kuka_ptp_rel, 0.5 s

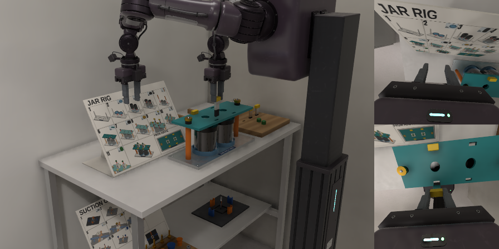R joints 105 10 -110 118 -68 5 17, 326 6 228, 0 0 -100, -1 -100 0, 31. L joints 107 46 -118 92 -74 11 -45, 521 268 242, 0 -1 -100, 0 -100 1, 42. Torso joints 866. Base. Camera -578 1242 653, 61 -72 -33, -76 -65 0

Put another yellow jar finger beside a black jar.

R: PTP_REL {A1 -1.71, A2 0.38, A3 -1.43, A4 -0.20, A5 1.73, A6 -2.46, A7 -1.29}
R: GRIP(17.8)
